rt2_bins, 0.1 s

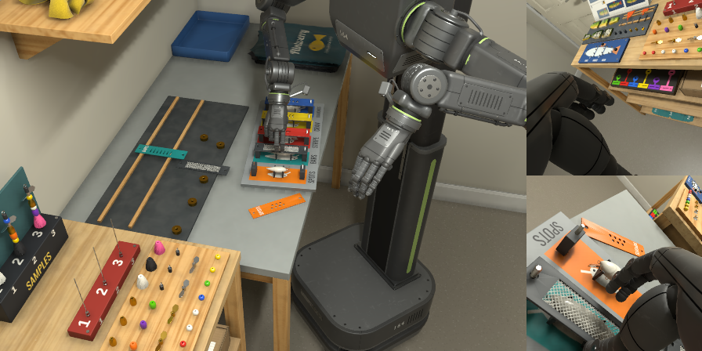R 274 -128 889, 2 1 -100, 60 80 2, 48, tips 13 9 105, 20 69 105, 6 70 106, -9 33 55, -18 33 50. L 381 390 1206, 0 0 -100, -99 -17 0, 81, tips 13 10 103, 18 -89 104, 3 -90 105, -11 -90 102, -24 -88 86. Base. Camera 958 1016 1963, -35 -65 -67, -87 49 -2

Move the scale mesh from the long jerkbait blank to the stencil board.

0 128 128 125 128 130 128 104 128 128 128 128 128 128 128 128 128 128 128 128 128 128 128 128 128 128 128 128 128 0 128 128 128 128 128 128 128 128 128 128 128 128 128 128 128 128 128 128
